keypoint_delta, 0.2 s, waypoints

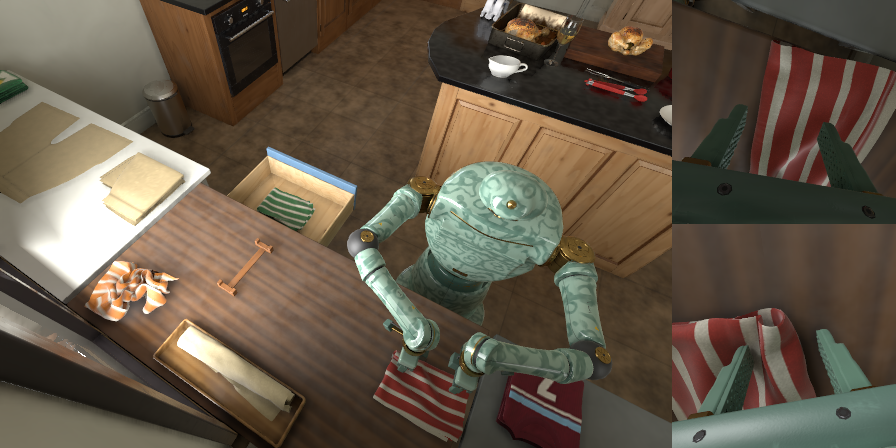R 230 1100 287, -2 100 -3, 42 4 91, 59. L 357 1041 221, -2 100 -4, -42 -4 -91, 66. Base. Camera 1920, 1 81 58, 100 -2 0

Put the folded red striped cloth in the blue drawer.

R500502499 B500500500
